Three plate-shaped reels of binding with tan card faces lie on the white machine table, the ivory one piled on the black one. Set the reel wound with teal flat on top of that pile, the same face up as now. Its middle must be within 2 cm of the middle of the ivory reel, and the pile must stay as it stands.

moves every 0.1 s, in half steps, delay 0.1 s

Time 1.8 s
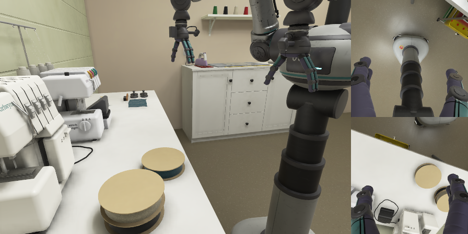C520 R504510419500600500559500419083t500450596i508549597m492549597e557451418 L562520359500600500441500581083t500550596i508451597m492451597e605466327

hold
R501508496500496500500
R500520488502492502500
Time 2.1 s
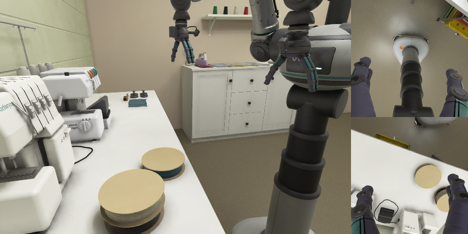C520 R504510419500600500559500419083t500450596i508549597m492549597e557451418 L562520359500600500441500581083t500550596i508451597m492451597e605466327

R500538476502484502500
R499556464501476504500
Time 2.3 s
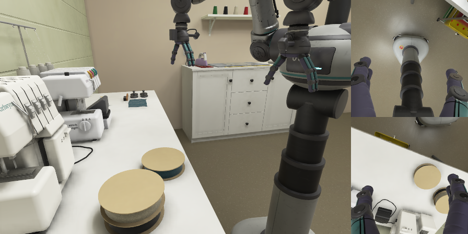C520 R503514416499600501564501423083t500450596i508549597m492549597e556452416 L561520359500600500441500581083t500550596i508451597m492451597e605466327

R498572455503468507500
R497582449503464507500
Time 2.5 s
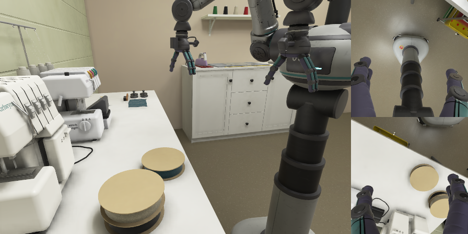C520 R503522411497600502572504431083t500450596i508549597m492549597e554454414 L561520359500600500441500581083t500550596i508451597m492451597e605466327

R498584445503464507500e477538464
R500586445503464507500
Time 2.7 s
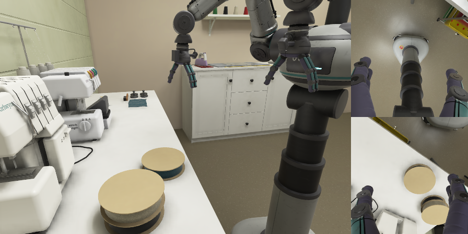C520 R503531405494600502581506441083t500450596i508549597m492549597e551458410 L561520359500600500441500581083t500550596i508451597m492451597e605466327

R500586445503462507500
R498586447503462507500e469548477
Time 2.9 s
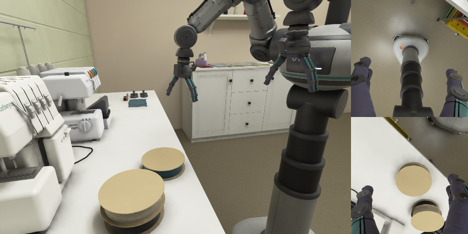C520 R503539401492600503586508450083t500450596i508549597m492549597e550460408 L561520359500600500441500581083t500550596i508451597m492451597e605466327

R498586447503462507500e471554476
R498584445503464507500e474560474
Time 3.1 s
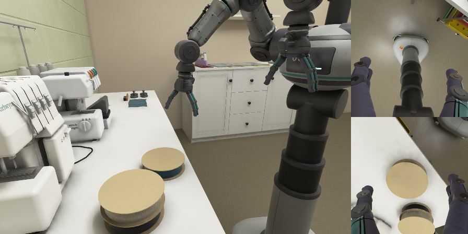C520 R502550393489599502594511467083t500450596i508549597m492549597e545469404 L561520359500600500441500581083t500550596i508451597m492451597e605466327

R500580447503466507500e477562476
R499576453503468507500
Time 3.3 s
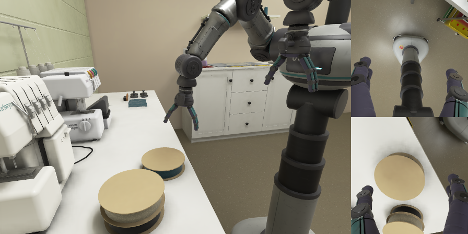C520 R502557389487599502596513477083t500450596i508549597m492549597e544472403 L561520359500600500441500581083t500550596i508451597m492451597e605466327

R497560463501474506500
R500542474501480504500
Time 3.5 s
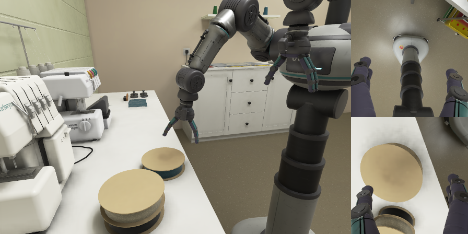C520 R502567383484599501598516490083t500450596i508549597m492549597e541482399 L561520359500600500441500581083t500550596i508451597m492451597e605466327

R500524486502488502500
hold
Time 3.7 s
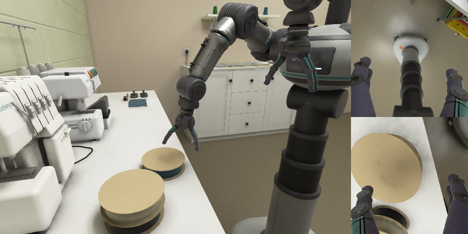C520 R502570381483599501598517495083t500450596i508549597m492549597e541485398 L561520359500600500441500581083t500550596i508451597m492451597e605466327

R500500500
hold
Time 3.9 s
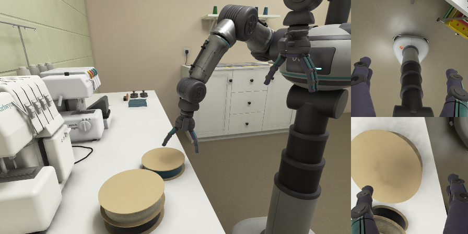C520 R502570381483598501598517495083t500450596i508549597m492549597e541485398 L561520359500600500441500581083t500550596i508451597m492451597e605466327

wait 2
R502518500
R502536500
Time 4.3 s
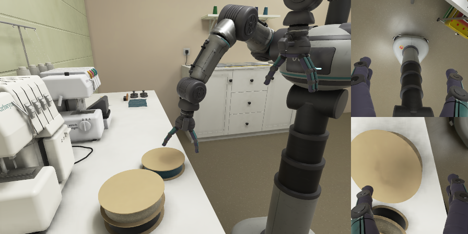C520 R502570381483598501598517495083t500450596i508549597m492549597e541485398 L561520359500600500441500581083t500550596i508451597m492451597e605466327

R500542502
R500540502
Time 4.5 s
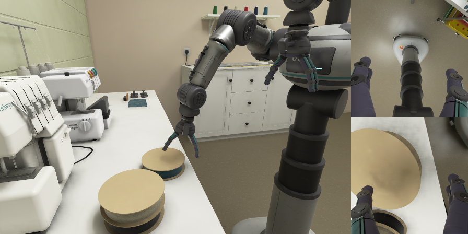C520 R502576381483599501598517495083t500450596i508549597m492549597e540490398 L561520359500600500441500581083t500550596i508451597m492451597e605466327

R500536500
R502528500
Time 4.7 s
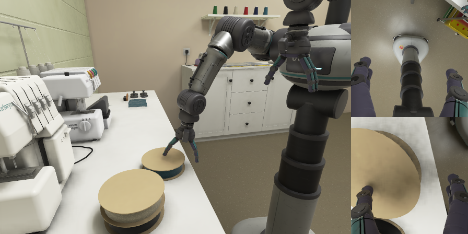C520 R502580381483598501598517495083t500450596i508549597m492549597e539494397 L561520359500600500441500581083t500550596i508451597m492451597e605466327

R502516500
hold
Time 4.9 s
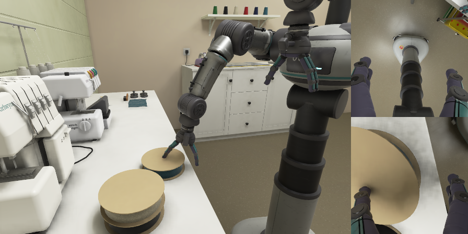C520 R502581381482598501598518495083t500446594i508549597m492549597e540495397 L562520359500600500441500581083t500550596i508451597m492451597e605466327

Rt500505502
Rt500506503
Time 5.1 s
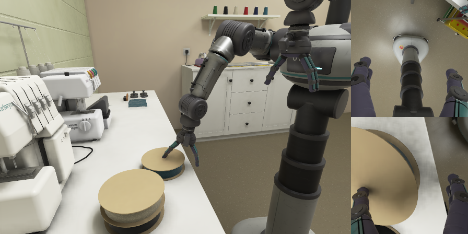C520 R502581381481598501598519495083t500446594i508549597m492549597e540495397 L562520359500600500441500581083t500550596i508451597m492451597e605466327

R500506502t500506503
R510506503t500507503
R523506505t500508504
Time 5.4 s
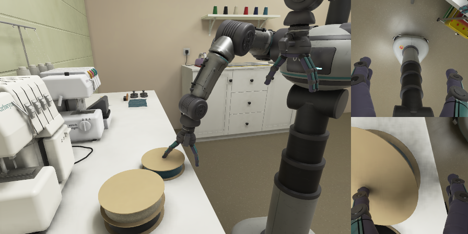C520 R503581381481598501598519495083t500446594i508549597m492549597e540494397 L562520359500600500441500581083t500550596i508451597m492451597e605466327

R541506510t500509504
R553504512t500512505
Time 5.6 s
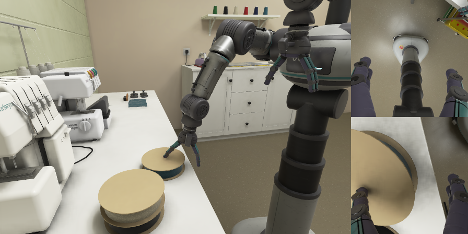C520 R505582382481598501598519495083t500443593i508549597m492549597e541493396 L561520359500600500441500581083t500550596i508451597m492451597e605466327

R549502511t500514506
R537502509t500515507
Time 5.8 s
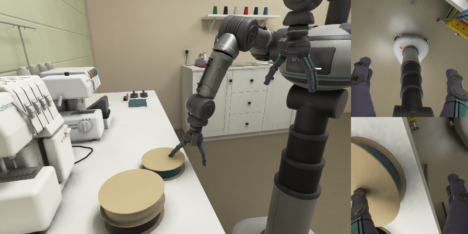C520 R511582383481598501598519495083t500444593i508549597m492549597e543490395 L562520359500600500441500581083t500550596i508451597m492451597e605466327

R523498507499498504500t500516507
R513492506498496512500t500517507
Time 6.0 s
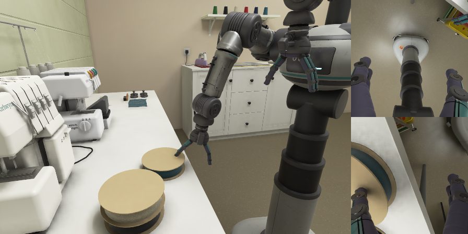C520 R513581384481598501598519495083t500444593i508549597m492549597e544490395 L561520359500600500441500581083t500550596i508451597m492451597e605466327

R507494505495494519500t500516505
R507498505494492527500t500507501i500498500m500498500
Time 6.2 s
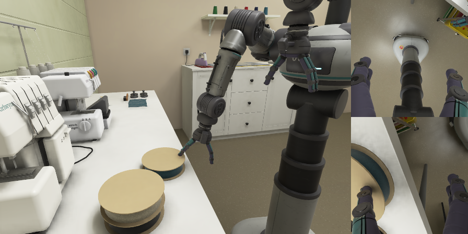C520 R514581384476597500597524497083t500451597i508549597m492549597e546488393 L561520359500600500441500581083t500550596i508451597m492451597e605466327

R507504505493490533500t500501498i500495500m500495500e523506483
R505508507495490534500t500501497i500492500m500492500e512512490
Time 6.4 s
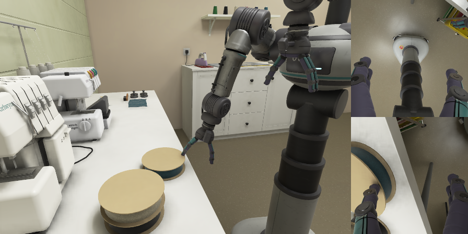C520 R515581385464593495593536500077t500459599i508548597m492548597e550489391 L561520359500600500441500581083t500550596i508451597m492451597e605466327

R504510511495490534500t500504498i500490500m500490500e503518494
R505510509495490536500t500507499i500490500m500490500e499526496
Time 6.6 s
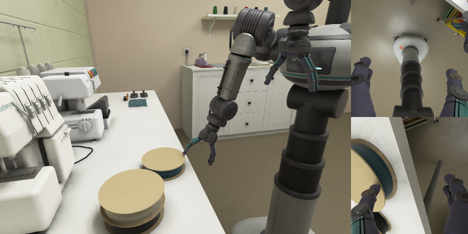C520 R515581385455589493589545501074t500458597i508544597m492544597e550490390 L561520359500600500441500581083t500550596i508451597m492451597e605466327

R505508509495490536500t500508500i500489500m500489500e496530497
R505508509495490534500t500506500i500496500m500496500e503534494
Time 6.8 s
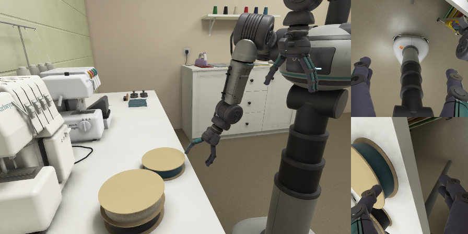C520 R515582387441580489580559504061t500463596i508536597m492536597e550494390 L561520359500600500441500581083t500550596i508451597m492451597e605466327

R505506507493490533500t500505500i500496500m500496500e498540498
R503504507493490535500t500502500e498542500
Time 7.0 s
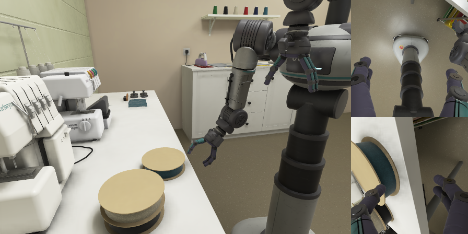C520 R516583387432572485572569506054t500467597i508533597m492533597e550498389 L561520359500600500441500581083t500550596i508451597m492451597e605466327

R501504506493490535500t500513499i500485498m500485498e500544500
R501504506495490536500t500497500i500499500m500499500e502550502
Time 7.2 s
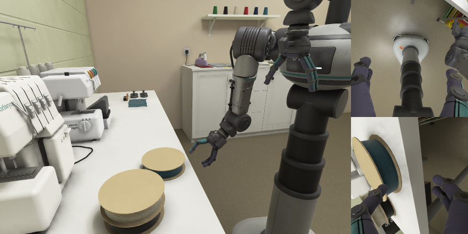C520 R516584388426565482565576506052t500468597i508532597m492532597e550501389 L561520359500600500441500581083t500550596i508451597m492451597e605466327

R501502504495490536500t500498500i500501500m500501500e499548506
R501502506493490533500t500496499e494550511
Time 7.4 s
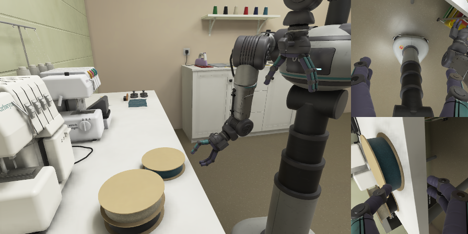C520 R516584389419554477554584507039t500474596i508525597m492525597e550506389 L561520359500600500441500581083t500550596i508451597m492451597e605466327

R499502506493490533500t500500499i500502500m500502500e492548515
R499500506493490535500e493552519
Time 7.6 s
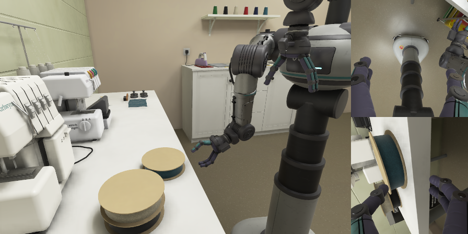C520 R516584389413540472540591507048t500469596i508529597m492529597e549514391 L561520359500600500441500581083t500550596i508451597m492451597e605466327

R499502506495490536500e495552521
R497504506495492534500e497550524
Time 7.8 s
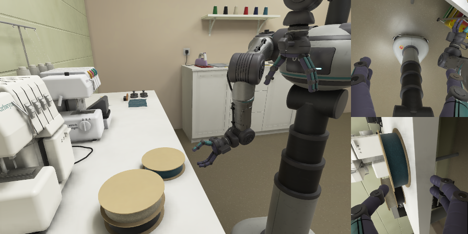C520 R516584390409527468527596505048t500470596i508529597m492529597e548519394 L561520359500600500441500581083t500550596i508451597m492451597e605466327

R497502504494492527500
R500502502495494519500
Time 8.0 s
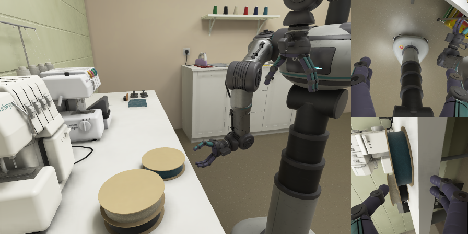C520 R515584390408518466518598505048t500470596i508529597m492529597e548522395 L561520359500600500441500581083t500550596i508451597m492451597e605466326

R500500502499498510500
R500500500
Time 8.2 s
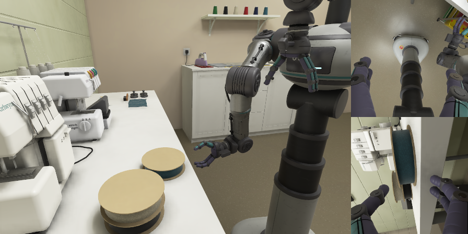C520 R515584390408509463509600503048t500470596i508529597m492529597e549526396 L561520359500600500441500581083t500550596i508451597m492451597e605466326

hold
hold
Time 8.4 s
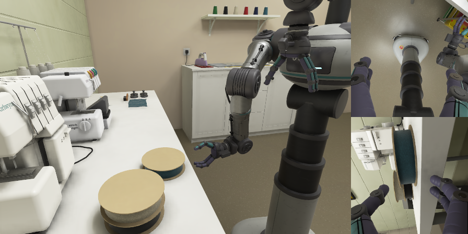C520 R515584390408509463508600503048t500470596i508529597m492529597e549526396 L561520359500600500441500581083t500550596i508451597m492451597e605466326

R500490500497502495500t500498500i500502500m500502500
R500478500494504489500t500495500i500505500m500505500
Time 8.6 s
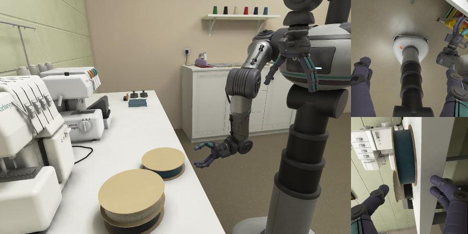C520 R515584390408509463509600503048t500470596i508529597m492529597e549526396 L561520359500600500441500581083t500550596i508451597m492451597e605466326

R498464500491508480500t500492500i500509500m500509500
R498454498488510474500t500490500i500511500m500511500
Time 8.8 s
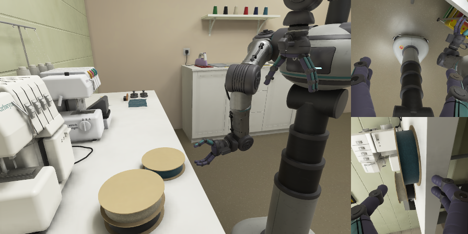C520 R515581390407513465514599500054t500467596i508532597m492532597e548523395 L561520359500600500441500581083t500550596i508451597m492451597e605466326

R498450498484510471500t500488500i500512499m500512499e474424496
R498450498484512469500t500488500i500512499m500512499
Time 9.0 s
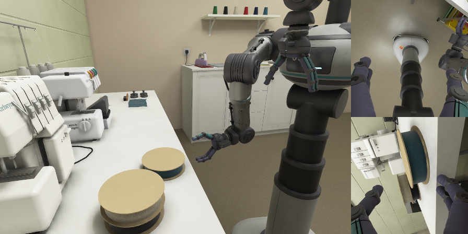C520 R515576390408521467524597494067t500461596i508539597m492539597e546515394 L561520359500600500441500581083t500550596i508451597m492451597e605466326

R492456497484512469500t500491500
R487462492484512469500i500505500m500505500
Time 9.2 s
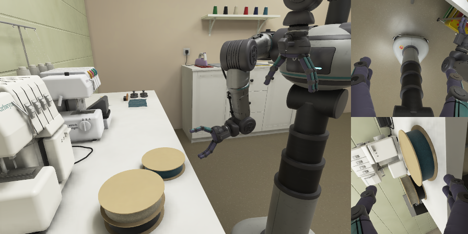C520 R515571390409530470535593487082t500453596i508546597m492546597e543506394 L561520359500600500441500581083t500550596i508451597m492451597e605466327

R480474487484512469500
R470484481484512469500
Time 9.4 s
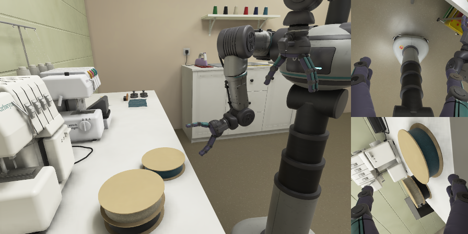C520 R513568389412539472545587480083t500450596i508549596m492549596e541498396 L561520359500600500441500581083t500550596i508451597m492451597e605466327

R463492478486512470500
R459496476486510470500e491464519
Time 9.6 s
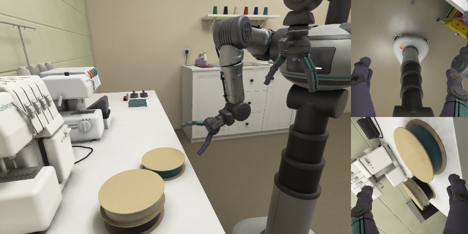C520 R510566387416547474553580473083t500450596i508550597m492550597e539492398 L561520359500600500441500581083t500550596i508451597m492451597e605466326

R457498476484510471500e496470514
R459498476484512471500e496478512
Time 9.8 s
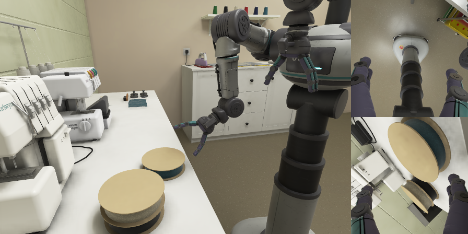C520 R504566383422557474562570465083t500450596i508550597m492550597e537487401 L561520359500600500441500581083t500550596i508451597m492451597e605466327

R459498476484512469500e491482517
R457500476484512469500e489490517
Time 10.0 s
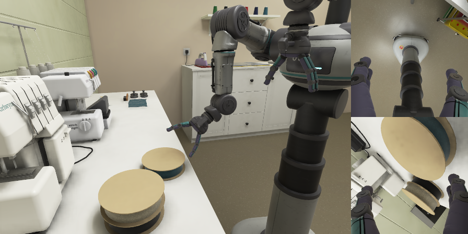C520 R501566381426562474566563459083t500450596i508549597m492549597e537486402 L561520359500600500441500581083t500550596i508451597m492451597e605466327

R457500476484512469500e492494513
R459500476487512468500e490500513
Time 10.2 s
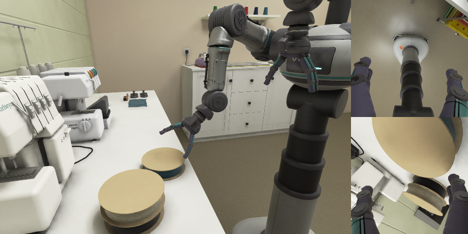C520 R496566378432568473571552453083t500450596i508549597m492549597e536485404 L561520359500600500441500581083t500550596i508451597m492451597e605466327

R459502476486512470500
R459506476484512469500
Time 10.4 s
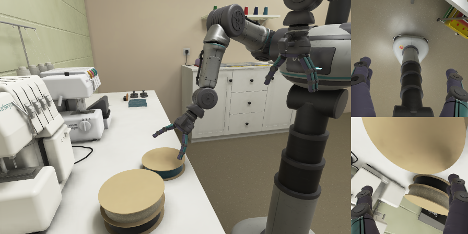C520 R491567376439575472574541447083t500450596i508549597m492549597e535484405 L561520359500600500441500581083t500550596i508451597m492451597e605466327

R459512478484510469500
R461516478484510469500
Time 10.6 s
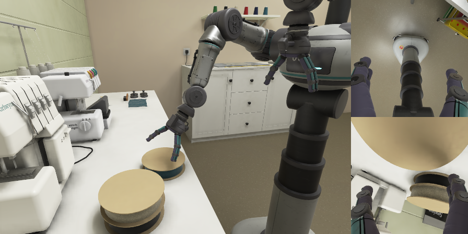C520 R487568373447579470576529441083t500450596i508549597m492549597e534487406 L561520359500600500441500581083t500550596i508451597m492451597e605466327

R463518478484512469500
R465518479486512472500
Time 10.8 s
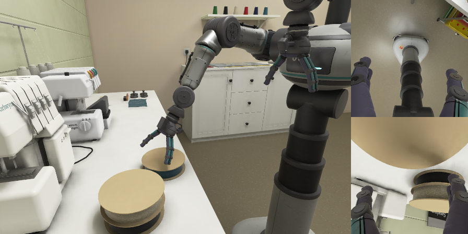C520 R482570370457584467575513436083t500450596i508549597m492549597e533494405 L561520359500600500441500581083t500550596i508451597m492451597e605466327

R472514482489508478500
R482510487492504485500
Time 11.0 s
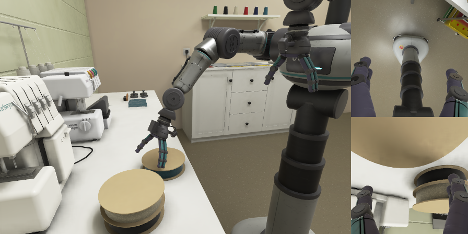C520 R479572369462586465574506433083t500450596i508549597m492549597e533498405 L561520359500600500441500581083t500550596i508451597m492451597e605466327

R493504495495502491500
R498500498
